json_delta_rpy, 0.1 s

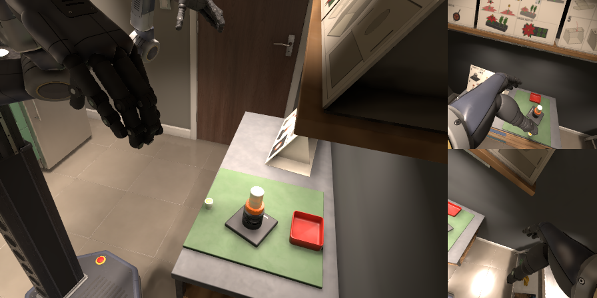R 548 -102 1420, 0 0 -100, 100 0 0, 96, tips 15 -12 123, 21 106 124, 4 106 125, -13 107 122, -28 104 102. L 363 401 1405, 51 -49 -71, -73 -69 -4, 96, tips 15 12 123, 21 -106 124, 4 -106 125, -13 -107 122, -28 -104 102. Base. Camera 793 -310 1592, -34 73 -59, 89 46 6

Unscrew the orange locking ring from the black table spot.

{"right": {"position": {"x": 0.3, "y": -0.3, "z": -0.1}}, "left": {"position": {"x": 0.3, "y": -0.3, "z": 0.0}}, "base": {"forward": 17.8, "left": 5.2, "turn_left": -1.2}}
